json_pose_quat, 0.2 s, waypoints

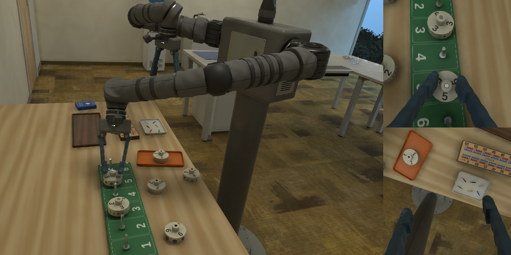R 347 -176 280, 0 0 -100, 20 -98 0, 124. L 663 32 67, 26 43 -87, 86 -51 1, 32. Camera 996 793 637, -58 -69 -44, -79 60 11
{"right": {"position": [0.347, -0.176, 0.280], "rotation": [0.000, -0.995, -0.102, 0.000], "gripper": 0.124}, "left": {"position": [0.663, 0.032, 0.067], "rotation": [0.126, -0.838, -0.480, -0.226], "gripper": 0.032}}

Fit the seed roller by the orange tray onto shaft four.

{"left": {"position": [0.657, 0.035, 0.093], "rotation": [0.129, -0.833, -0.489, -0.224]}}
